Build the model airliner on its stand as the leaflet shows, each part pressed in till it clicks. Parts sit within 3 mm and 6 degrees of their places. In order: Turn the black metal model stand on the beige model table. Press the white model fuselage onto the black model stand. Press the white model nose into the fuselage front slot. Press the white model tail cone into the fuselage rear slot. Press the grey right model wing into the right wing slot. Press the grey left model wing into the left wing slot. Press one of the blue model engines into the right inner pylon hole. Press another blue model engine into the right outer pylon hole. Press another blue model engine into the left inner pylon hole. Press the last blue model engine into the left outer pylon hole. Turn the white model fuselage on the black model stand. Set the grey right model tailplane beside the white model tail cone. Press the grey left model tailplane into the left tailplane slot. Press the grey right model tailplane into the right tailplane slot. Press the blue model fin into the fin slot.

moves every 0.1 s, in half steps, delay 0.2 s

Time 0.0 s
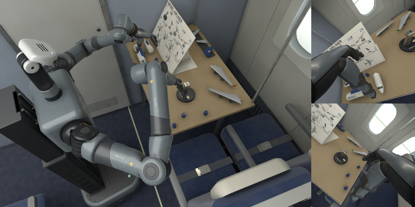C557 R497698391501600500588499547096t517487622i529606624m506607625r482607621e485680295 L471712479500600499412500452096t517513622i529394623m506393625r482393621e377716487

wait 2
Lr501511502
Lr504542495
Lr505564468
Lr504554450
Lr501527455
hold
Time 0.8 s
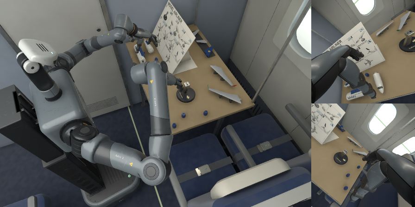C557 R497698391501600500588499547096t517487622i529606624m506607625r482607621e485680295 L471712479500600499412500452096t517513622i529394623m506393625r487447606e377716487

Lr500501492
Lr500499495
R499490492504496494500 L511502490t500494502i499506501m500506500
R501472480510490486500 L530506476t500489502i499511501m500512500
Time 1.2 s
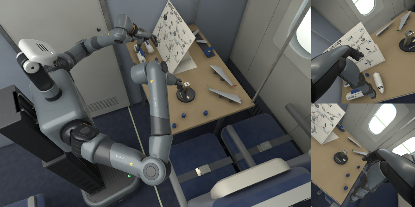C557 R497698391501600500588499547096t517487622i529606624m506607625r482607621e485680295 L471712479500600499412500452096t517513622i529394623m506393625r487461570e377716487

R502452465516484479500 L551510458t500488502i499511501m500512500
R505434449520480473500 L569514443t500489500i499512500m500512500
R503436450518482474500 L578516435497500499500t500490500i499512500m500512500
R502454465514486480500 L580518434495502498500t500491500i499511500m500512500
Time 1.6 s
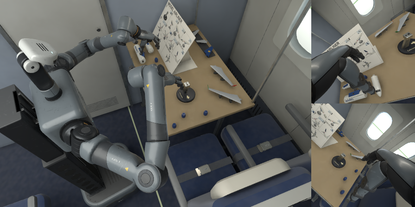C557 R498688385515598511581481555096t517487622i529606623m506607625r482607621e476676281 L481714471500600499412499452077t517500624i528407625m506406625r487460567e387715484

R501476485510490488500 L582524438492504496500t500489500i499510500m500511500
R499492498504496494500 L582526440489504498500t500491500i500505500m500505500
L582528440489506500500t500501500i500501500m500501500
L584530437493508498500t501486498i499509499m500509498r500500498
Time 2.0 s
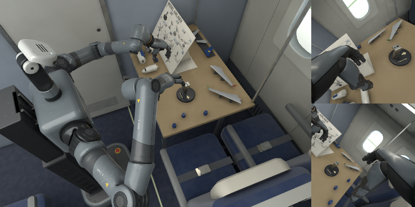C557 R498682380524595520574469559096t517487622i529606623m506607625r482607621e466671271 L496718459501600495411498454055t517490624i527419625m506418625r487460567e402715477

L581532436497508497500t500500499i500501500m500502500r500500499
L577534436499510498500i500501500
L570538442506512498500t499504500i500496500
L562544449510512498500
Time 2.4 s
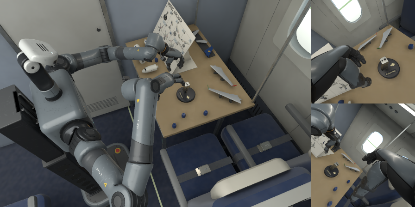C557 R498682380524595520574469559096t517487622i529606623m506607625r482607621e466671271 L516726444500600490409496460046t517485623i526423625m506422624r487460566e415714467

L546544464512510498500i500499500
L528540477511508496500
L511526490509506497500
R498498501 L501512497
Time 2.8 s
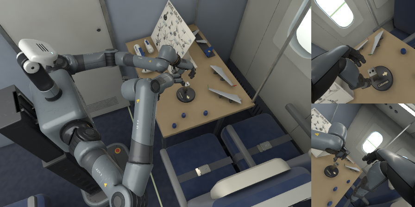C557 R499682380524595520574469559096t517487622i529606623m506607625r482607621e466671271 L526734436500600498406499466049t517486623i527421625m506421625r487460566e422713460

hold
hold
L500504500
L501520502
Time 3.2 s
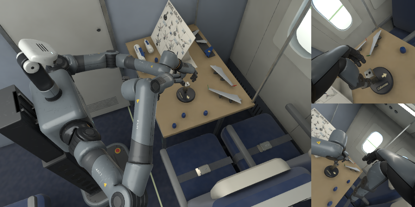C557 R498682380524595520574469559096t517487622i529606623m506607625r482607621e466671271 L527736436500600500405501468049t517486623i526421625m506421625r487460566e422714459

R500500500 L501538504499498498500
L502544506e491514503
L501542504498500501500
L501534502498500501500
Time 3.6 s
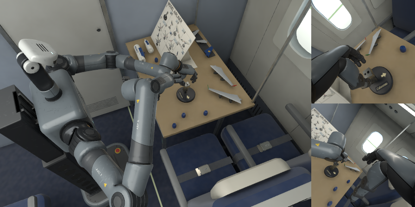C557 R498682380524595520574469559096t517487622i529606623m506607625r482607621e466671271 L527743436501600500406501467049t517486623i526421625m506421625r487460566e420716459

L499528498t500497500i500503500m500503500
L497518499t500495500i500505500m500505500
L500510500t500495500m500505500
Lt500496500i500505500m500505500
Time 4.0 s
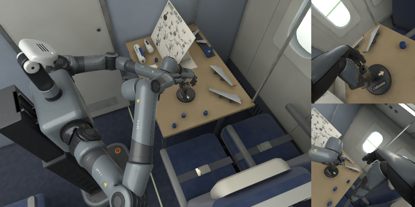C557 R499682380524595520574469559096t517487622i529606623m506607625r482607621e466671271 L527748436501600499406501467046t517485623i526422625m506422625r487460566e419718459

Lt500496500i500505500m500505500
Li500505500m500505500
Lt500497500i500505500m500505500
Lt500497500i500505500m500505500
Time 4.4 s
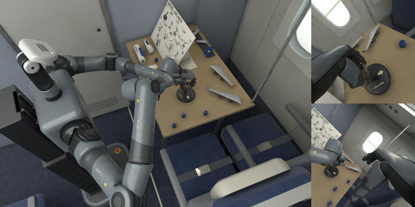C557 R498682380524595520574469559096t517487622i529606623m506607625r482607621e466671271 L527749436501600499406501467035t517480623i526428625m506429625r487460566e419718459

Lt500496500i500502500m500500499
Li500499500m500499500
Lt500496501i500499500
Lt501492499i499506499m500505499
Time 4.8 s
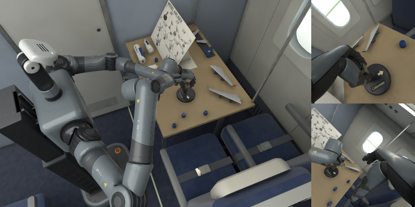C557 R499682380524595520574469559096t517487622i529606623m506607625r482607621e466671271 L527749436501600499406501467029t517476623i526431625m506431624r487460566e420718459

L498498501t503470489i498519494m500516493r500500498
L500494500t506453475i498529489m500526488r500500497
L500488500t508449469i497531486m500528485
L498482501t508449468i497532486m500529485r500500497
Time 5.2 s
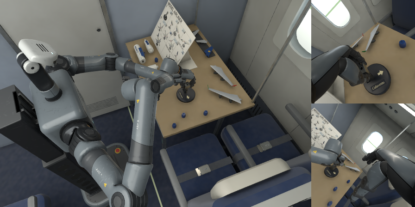C557 R499682380524595520574469559096t517487622i529606623m506607625r482607621e466672271 L527749436501600499406501467024t517473623i525432625m506432624r487460565e419718459

L498478501t509449468r500500497
L499478498i497532486
Lr500500497
hold
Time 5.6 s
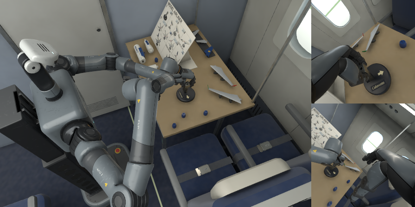C557 R499682380524595520575469559096t517487622i529606623m506607625r482607621e466672271 L527748437501600499406500467023t515472623i525433625m506432624r487460561e420718459

L497484499
Lr500499498
hold
hold
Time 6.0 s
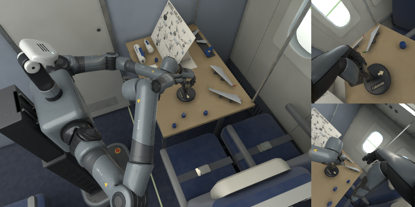C557 R499682380524595520575469559096t517487622i529606623m506607625r482607621e466671271 L527747436501600499406500467023t515472623i525433625m506432625r487460559e420717459

Lt511449468r500499499
L497490499
L495488498
hold
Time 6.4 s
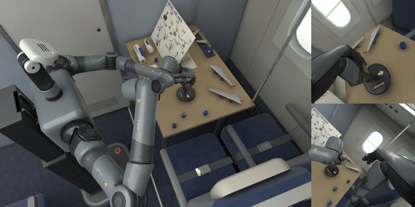C557 R499682380524595520575469559096t517487622i529606623m506607625r482607621e466671271 L527747437501600499406500467023t515472623i525433625m506432625r487458557e420717459

hold
hold
L475490503502488499500
L451490505502474499500
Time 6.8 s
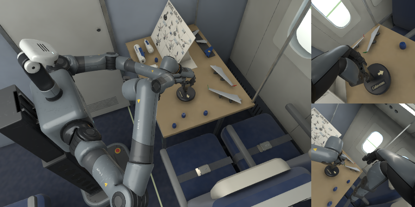C557 R499682380524595520575469559096t517487622i529606623m506607625r482607621e466671271 L527746436501600499406500467023t516472623i525433625m506432624r487458557e420717459

L430490507502464499500
L422490509502460499500
L420490508503458501500
L422490507503458501500e475522507
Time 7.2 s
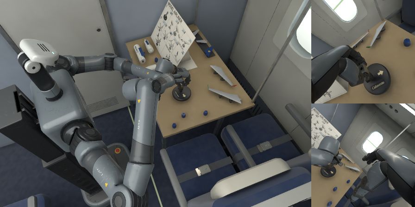C557 R499682380524595520575469559096t517487622i529606623m506607625r482607621e466671271 L516746438501600500414501449023t516472623i525433625m506433625r487458557e413723462

L422490507503458501500e476520505
L424492509501458502500e477520502
L436494506501466502500
L453496505503474501500
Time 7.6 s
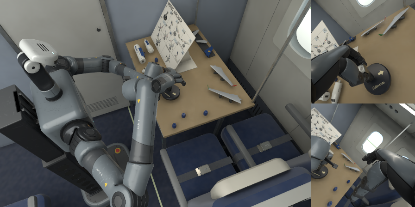C557 R499682380524595520574469559096t517487622i529606623m506607625r482607621e466671271 L498746440501600502436502423023t516472623i525433625m506433625r487458557e408728463

L475504501503486501500
L491512499
L497508499
L497498499
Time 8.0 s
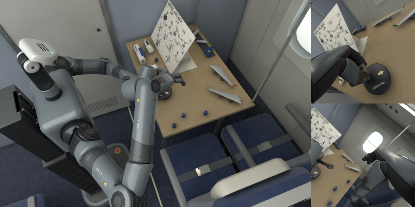C557 R499682380524595520574469559096t517487622i529606623m506607625r482607621e466671271 L492748441500600502446502416023t516472623i525433625m506433625r487458557e405731463

hold
hold
L497500499t505470489i499517495m500516494
Lt500499500i500501500m500501500
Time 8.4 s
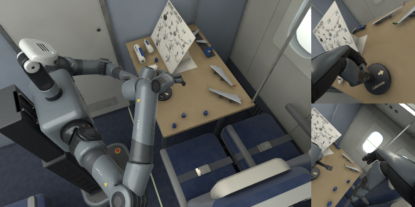C557 R499682380524595520574469559096t517487622i529606623m506607625r482607621e466671271 L492749441500600503446502416023t516472623i525433625m506433625r487458557e405732463

L497500497t500501500i500499500m500499500
Lt500502500i500499500
L497500497t500502499i500499499m500499499
Lt500503499i500499499m500499499
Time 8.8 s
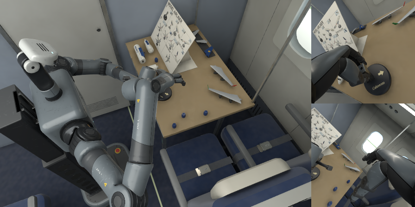C557 R499682380524595520574469559096t517487622i529606623m506607625r482607621e466671271 L492749441500600503446502416028t516474624i526430625m506429625r487458557e405732463

Lt500509500i501493499m500493499r500501504
Lt500510500i501489499m500489499r500501505
Lt501507501i501491500r500502506
Li500498500m500498500r500501506
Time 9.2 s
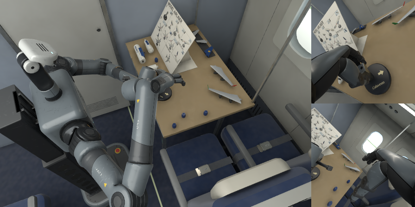C557 R498682380524595520574469559096t517487622i529606623m506607625r482607621e466671271 L492749440500600503446502416045t516482623i526421624m506421624r487459561e405732463

L509498497i500503500m500503500
L524496491i500504500
L539492484m500503500
L546492481t500499500r500500501
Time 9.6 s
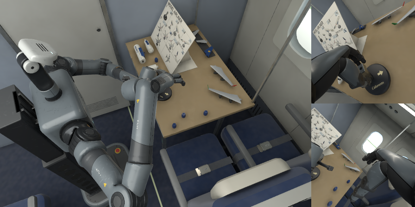C557 R498682380524595520574469559096t517487622i529606623m506607625r482607621e466671271 L495749439500600503446502416046t517484624i526422624m506422624r487460566e407731461

L544478486497504503500t500506500i501494501m500494501
L535456496494510507500
L521440518493518509500m500494500e522460513
L508434546493526509500
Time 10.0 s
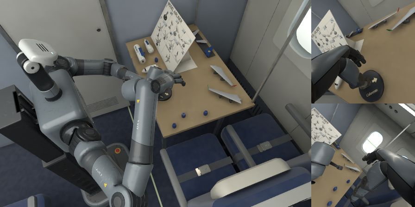C557 R499682380524595520574469559096t517487622i529606623m506607625r482607621e466671271 L504742437496600500442498419055t517489624i527418625m506417625r487460567e415726457

L493446573497532510500
L474472591501534508500
L459496598507534506500
L450510597512532504500
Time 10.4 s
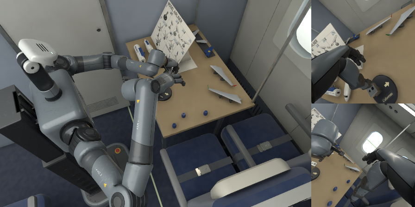C557 R499682380524595520574469559096t517487622i529606623m506607625r482607621e466671271 L502733450490599500427492432057t517490624i527417625m506416625r487460567e411720467

L446516592516530503500
L442518587518530502500e409496555
L438520587520528501500
L435522585520526503500
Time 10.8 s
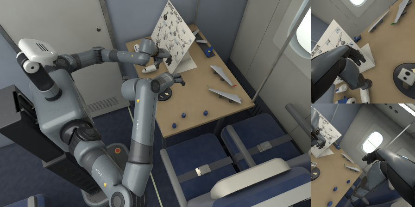C557 R498682380524595520574469559096t517487622i529606623m506607625r482607621e466671271 L490736471489599513413497451057t517490624i527417625m506416625r487460567e393720479

L433522584517522505500
L432522580514516503500
L431526579510510503500
L431532579
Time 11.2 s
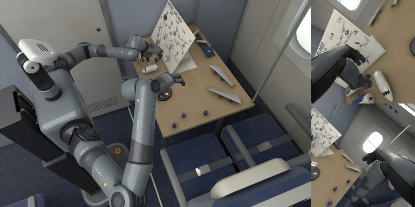C557 R498682380524595520574469559096t517487622i529606623m506607625r482607621e466671271 L476740489491596528406501466057t517490624i527417625m506416625r487460567e372718486

L433540573
L441548560
L458550543500500500500
L477546525e471498496
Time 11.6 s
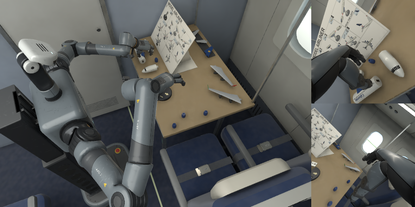C557 R498682380524595520574469559096t517487622i529606623m506607625r482607621e466671271 L460750506490595529405500468057t517490624i527417625m506416625r487460567e353716487

L491532512
L497516503
hold
hold
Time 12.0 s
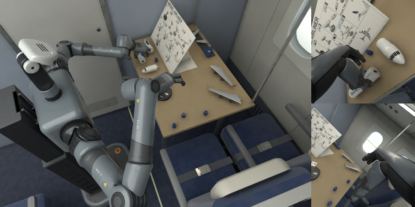C557 R499682380524595520574469559096t517487622i529606623m506607625r482607621e466671271 L458756508490595529405500468057t517490624i527417625m506416625r487460567e349716486

L500498500
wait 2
L503500501
L503500501
hold
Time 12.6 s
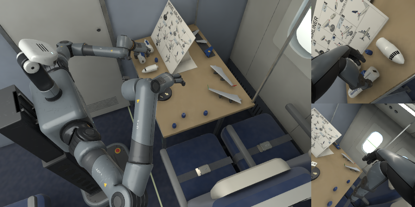C557 R498682380524595520574469559096t517487622i529606623m506607625r482607621e466671271 L458756508491595529405501468057t517490624i527417625m506416625r487460567e350716486

hold
L498516501
L495532504
L495536504499500498500
L497532503
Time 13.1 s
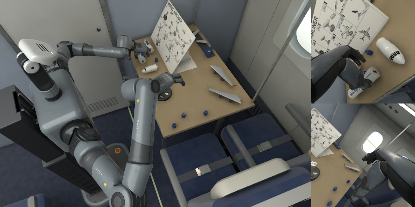C557 R498682380524595520574469559096t517487622i529606623m506607625r482607621e466671271 L458758508490595529405500468057t517490624i527417625m506416625r487460567e349717485

L496526501
L498522501t500496500i500502499m500503500
L499514503502502499500t500494500i500504499m500505500
L499508503m500505500
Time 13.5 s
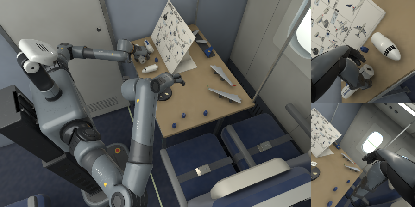C557 R498682380524595520574469559096t517487622i529606623m506607625r482607621e466671271 L457764509491595529405501468057t517490624i527417625m506416625r487460567e348719484

L500502500500500500500t500496500i500505500m500505500
Lt500496500i500505500m500505500
L500500500i500505500m500505500
L500500500t500496500i500504500m500505500
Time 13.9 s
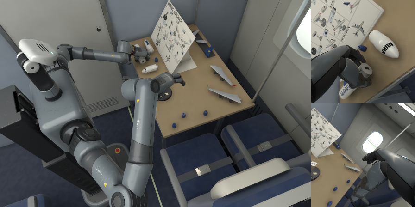C557 R498682380524595520574469559096t517487622i529606623m506607625r482607621e466671271 L457766509491595530405501468044t517484624i526423624m506423625r487460567e348720484

Lt500496500i500504500m500505500
Lt500499500i500504500m500505500
Li500499500m500501500
L500498500t502477494i499509498m500510496r500500499
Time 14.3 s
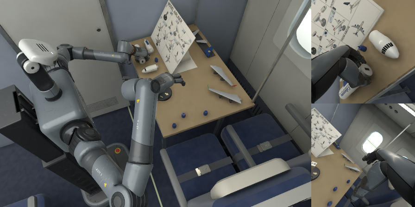C557 R498682380524595520574469559096t517487622i529606623m506607625r482607621e466671271 L457766510491595530405501468038t517482624i526427624m506428625r487460567e348720484

L500492500t505455483i498519495m500519492r500500497
L500482500t507444470i498529490m500528487
L500468500m500528487r500500497
L500460500t508446470i497531489m500530486r500500497
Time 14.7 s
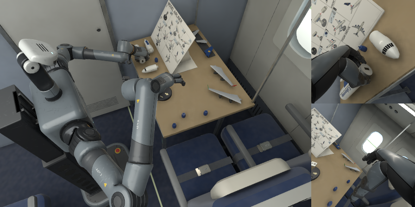C557 R498682380524595520574469559096t517487622i529606623m506607625r482607621e466671271 L458764509492595529405501468033t516478623i526428624m506428625r487460564e348719484

L500460500r500500497
L500464500r500500497
L500478500
Lt511447470r500500497
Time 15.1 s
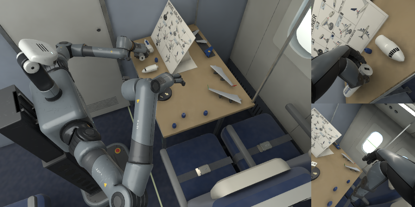C557 R498682380524595520574469559096t517487622i529606623m506607625r482607621e466671271 L458756509492595529405501468032t514477623i526427624m506428624r487460561e348716486

hold
hold
Lr500499499
hold
L497500499
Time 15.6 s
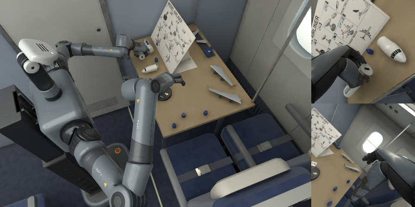C557 R498682380524595520574469559096t517487622i529606623m506607625r482607621e466671271 L458756509492595529405501468032t514477623i526427624m506428624r487459558e348715486

Lt512447470i497532488r500499499
hold
hold
L499498498508510505500r500499499
L501496496517520511500
